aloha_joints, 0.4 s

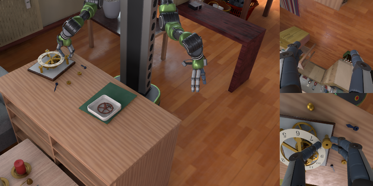R joints -12 2 94 -40 -94 -94, 481 -204 885, -1 1 -100, -22 98 1, 23, tips 0 -22 144, 12 18 146, -12 20 147. L joints 41 35 74 -29 -110 -44, 531 685 1057, 33 34 -88, -94 6 -33, 126, tips 0 75 145, 12 -74 147, -12 -74 147. Torso joints 746. Base. Camera 1761 931 2073, -67 -32 -67, -46 89 4
[0.714, 0.612, 1.287, -0.509, -1.924, -0.764, 1.00, 0.000, 0.075, 0.145, 0.012, -0.074, 0.147, -0.012, -0.074, 0.147, -0.213, 0.030, 1.635, -0.692, -1.641, -1.640, 0.19, 0.000, -0.022, 0.144, 0.012, 0.018, 0.146, -0.012, 0.020, 0.147, 0.746, 0.000, 0.000, 0.000]

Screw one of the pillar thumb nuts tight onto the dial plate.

[0.714, 0.614, 1.283, -0.509, -1.922, -0.763, 1.00, 0.000, 0.075, 0.145, 0.012, -0.074, 0.147, -0.012, -0.074, 0.147, -0.126, -0.117, 1.788, -0.356, -1.066, -2.574, 0.16, 0.000, -0.020, 0.145, 0.012, 0.016, 0.147, -0.012, 0.017, 0.147, 0.746, 0.000, 0.000, 0.000]
